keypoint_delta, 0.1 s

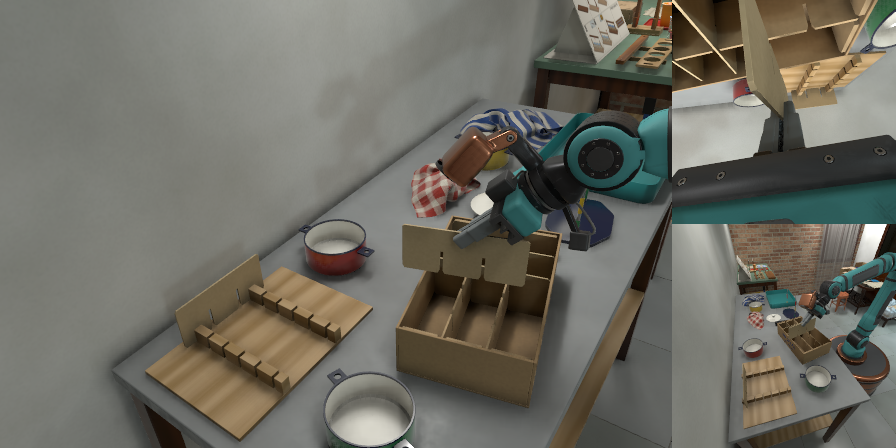R 153 465 664, -67 69 25, -36 -1 -93, 2. Camera 650, -4 54 84, 100 7 0

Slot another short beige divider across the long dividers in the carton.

R524506493504500505505501515
